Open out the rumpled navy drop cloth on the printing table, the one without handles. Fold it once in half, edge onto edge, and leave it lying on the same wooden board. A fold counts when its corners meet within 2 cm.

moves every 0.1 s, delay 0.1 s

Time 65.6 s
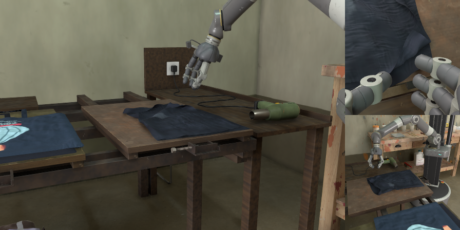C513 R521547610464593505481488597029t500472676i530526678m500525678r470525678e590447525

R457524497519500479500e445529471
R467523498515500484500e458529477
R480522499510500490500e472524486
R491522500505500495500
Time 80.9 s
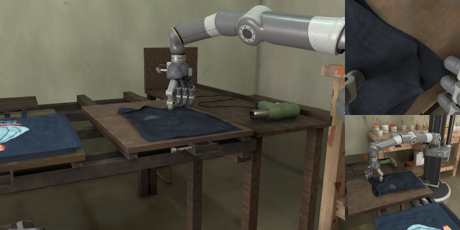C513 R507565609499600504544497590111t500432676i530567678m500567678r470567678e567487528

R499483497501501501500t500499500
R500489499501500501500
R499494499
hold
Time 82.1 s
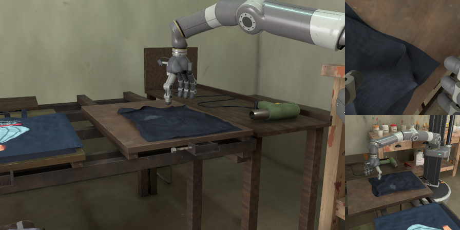C513 R507561613496599510559494581112t500431676i530567678m500567678r470567678e566481526

R503504515505516503500
R504509512504509501500
R505511510
R505510508
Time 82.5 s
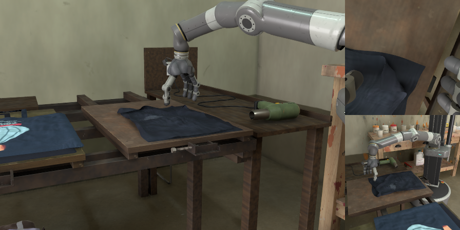C513 R508563619496598517573491567112t500431676i530567678m500567678r470567678e566482526

R506509506
R506504504
R507501504500500500500
R508499504
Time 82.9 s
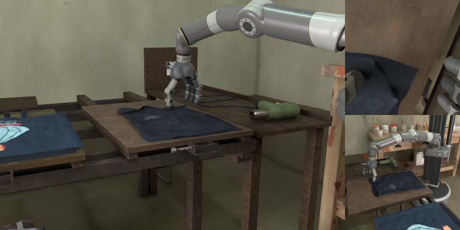C513 R511566622496598517573491568112t500431676i530567678m500567678r470567678e567484528

R508499503499500499500
R507498503
R507497504
R507496504
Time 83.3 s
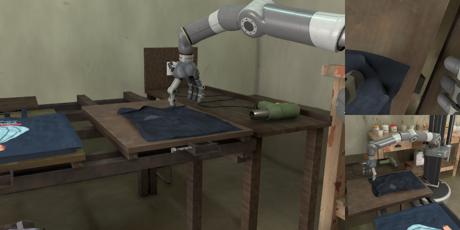C513 R514566623496599516573491568112t500431676i530567678m500567678r470567678e568484529

R506497504
R506498504
R505498503500500499500
R503498502
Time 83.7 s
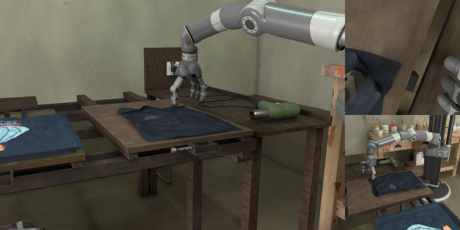C513 R517564625497599516573491568112t500431676i530567678m500567678r470567678e570483530

hold
hold
hold
R499496496498498501500
R497492491496495502500
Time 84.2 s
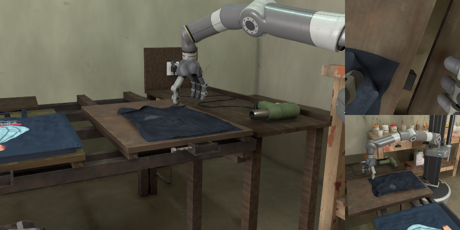C513 R517564625497599516573491568112t500431676i530567678m500567678r470567678e570483530

R492490482495490501500
R487490472494485500500
R482493463495482498500
R481498459496481496500
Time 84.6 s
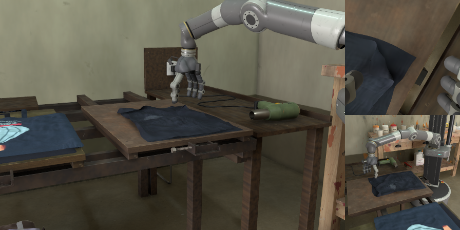C513 R514560618494599509562497578112t500431676i530567678m500567678r470567678e570479528

R479501458496481496500
R481501461496482496500
R486504469497486497500
R490507479499490498500
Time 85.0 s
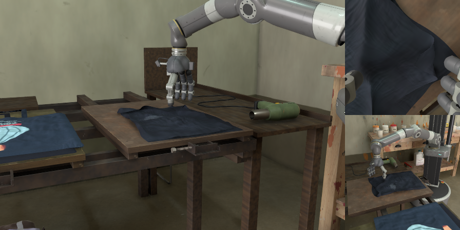C513 R505560598498600501534499594112t500431676i530567678m500567678r470567678e564473519

R495511488
R497513494500499499500
R499514498
R500511500501500500500
